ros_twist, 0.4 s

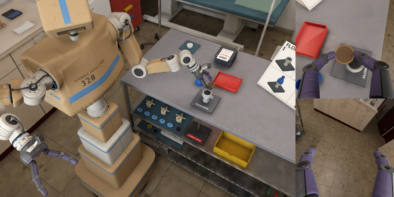R 355 -464 1251, 87 -2 -50, 17 -92 34, 126, tips 0 -74 146, 0 74 147. L 493 452 935, 61 22 -76, 34 -94 0, 37, tips 0 26 146, 0 -27 146. Base. Camera 837 -569 2042, -41 51 -76, 82 57 -6

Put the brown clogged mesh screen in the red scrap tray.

right_twist: {linear: {x: 0.002, y: 0.000, z: 0.000}, angular: {x: 0.00, y: 0.00, z: 0.00}}
right_gripper: {position: 0.126}
right_thumb: {thumb_x: 0.000, thumb_y: 0.000, thumb_z: 0.000}
right_index: {index_x: 0.000, index_y: 0.000, index_z: 0.000}
left_twist: {linear: {x: 0.044, y: 0.249, z: -0.044}, angular: {x: 0.08, y: -0.17, z: 0.39}}
left_gripper: {position: 0.022}
left_thumb: {thumb_x: 0.000, thumb_y: 0.000, thumb_z: 0.000}
left_index: {index_x: 0.000, index_y: 0.000, index_z: 0.000}
cmd_vel: {linear: {x: 0.000, y: 0.000}, angular: {z: 0.000}}
